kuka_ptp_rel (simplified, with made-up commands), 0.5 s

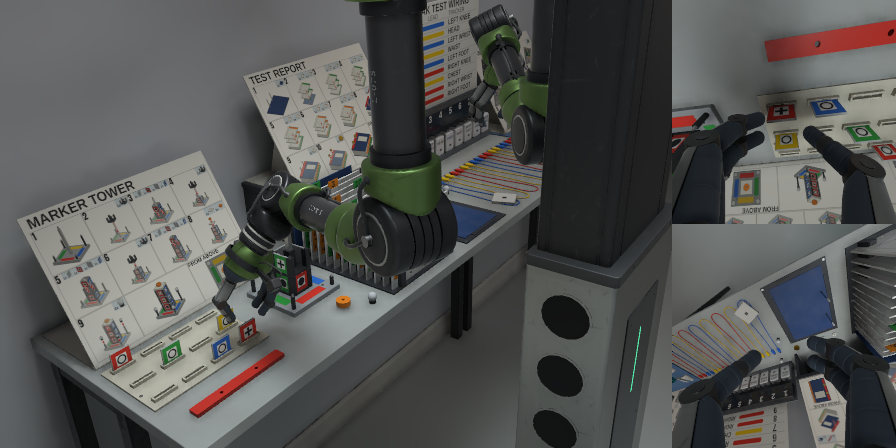R joints 45 -10 128 -29 -84 -114, 329 -517 263, 29 -11 -95, 34 94 0, 50, tips 0 -34 145, 12 33 146, -12 33 146. L joints -20 -11 95 -45 -79 -71, 442 182 67, 26 -2 -97, 23 97 4, 41, tips 0 30 145, 12 -29 147, -12 -29 146. Torso joints 845. Base. Camera -380 841 715, 60 -68 -43, -77 -64 -6

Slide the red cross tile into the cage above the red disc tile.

R: GRIP(49.4)
L: PTP_REL {A1 -0.28, A2 0.11, A3 -2.38, A4 -0.50, A5 1.70, A6 2.86}
